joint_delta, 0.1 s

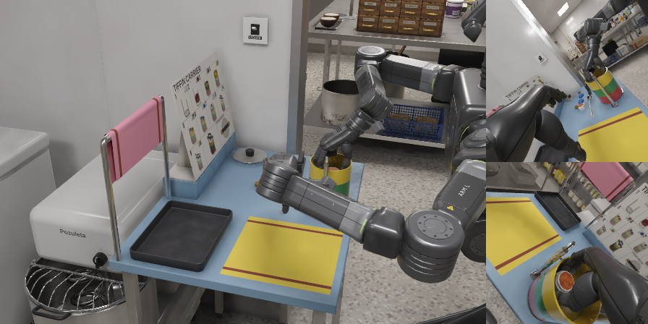R joints 95 29 -96 131 -130 81 -93, 373 -15 949, 1 0 -100, 94 34 1, 37, tips 16 20 124, 24 72 125, 6 71 125, -10 43 56, -22 42 51. L joints 68 71 -61 94 143 -64 -71, 449 249 1029, 9 -49 -86, -15 85 -50, 96, tips 15 12 123, 21 -106 124, 4 -106 125, -13 -107 122, -28 -104 102. Torso joints 281. Base. Camera 234 1314 1642, 26 -85 -45, -96 -29 0

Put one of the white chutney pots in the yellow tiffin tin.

R500500500500500500500486t500499500i500499500m500499500r500500500l500500500 B500500500
